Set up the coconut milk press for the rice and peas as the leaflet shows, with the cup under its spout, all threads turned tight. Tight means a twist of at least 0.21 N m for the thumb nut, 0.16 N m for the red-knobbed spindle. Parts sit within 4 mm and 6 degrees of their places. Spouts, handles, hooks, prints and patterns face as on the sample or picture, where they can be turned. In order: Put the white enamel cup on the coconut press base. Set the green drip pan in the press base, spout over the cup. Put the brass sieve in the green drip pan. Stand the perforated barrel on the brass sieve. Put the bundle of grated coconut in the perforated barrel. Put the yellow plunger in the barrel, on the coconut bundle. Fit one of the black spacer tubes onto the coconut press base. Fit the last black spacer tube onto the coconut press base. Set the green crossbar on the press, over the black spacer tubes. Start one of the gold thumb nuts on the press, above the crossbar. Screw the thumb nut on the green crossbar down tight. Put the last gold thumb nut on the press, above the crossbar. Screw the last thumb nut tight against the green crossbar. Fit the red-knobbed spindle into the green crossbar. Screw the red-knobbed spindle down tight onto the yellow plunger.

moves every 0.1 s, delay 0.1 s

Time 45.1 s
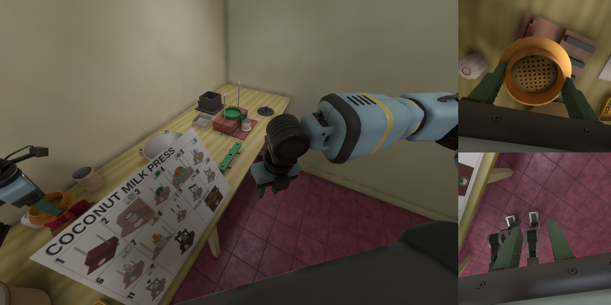C545 R526598307500600501596500528036e601529302 L368602301500600500586500450077e357535225 E488545

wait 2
B503498500
B507495499
B512490498
B518486497
B523482496
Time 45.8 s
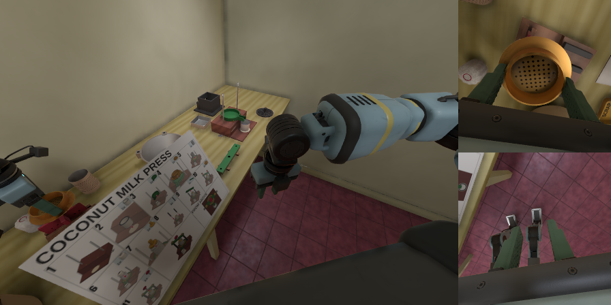C545 R526598307500600501596500528036e601529301 L368602301500600501586500450077e357535224 E488545

B526478495
B530475494
B534472494
B538469494
B540467493
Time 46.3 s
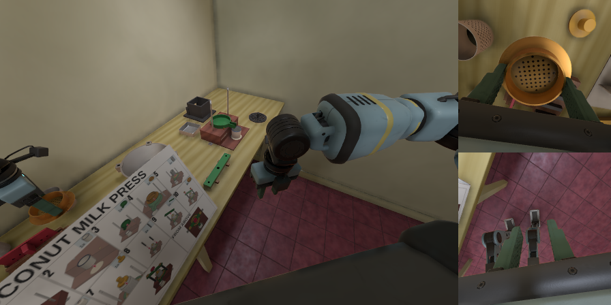C545 R526598307500600501596500528036e600529300 L368602301500600501586500450077e356535222 E488545

B542465493
B544464493
B545463492
B545462492
L500499500 B546462492
